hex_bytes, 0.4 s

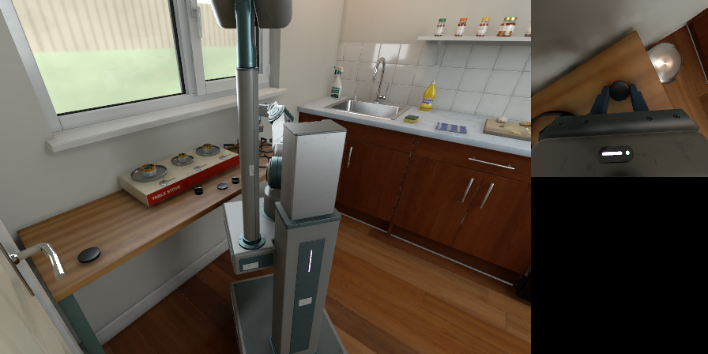R -80 589 1551, -11 97 21, 90 1 43, 36. Base. Camera 605, 0 48 88, 100 0 0

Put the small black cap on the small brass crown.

7C67026338087FD7E4BF5800800800
